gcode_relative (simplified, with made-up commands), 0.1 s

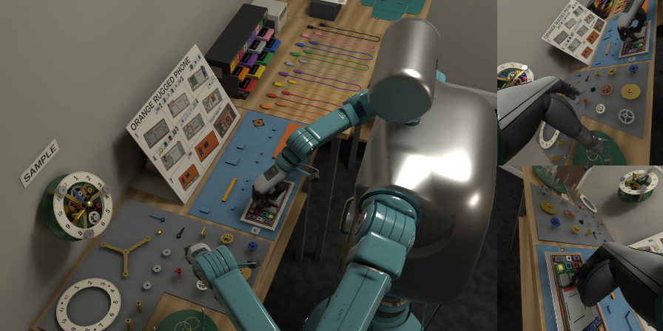R 388 -45 30, 0 0 -100, 76 65 1, 0, tips 21 44 80, 18 45 124, 6 44 74. L 422 302 150, 0 0 -100, -77 64 0, 96, tips 15 12 123, 21 -106 124, 4 -106 125. Base. Camera 88 891 1253, 24 -64 -73, -94 -34 -1

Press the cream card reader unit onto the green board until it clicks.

T1 G91 G1 X0.0 Y0.2 Z-4.5
T1 M100 (index) -0.1 -0.9 -0.7
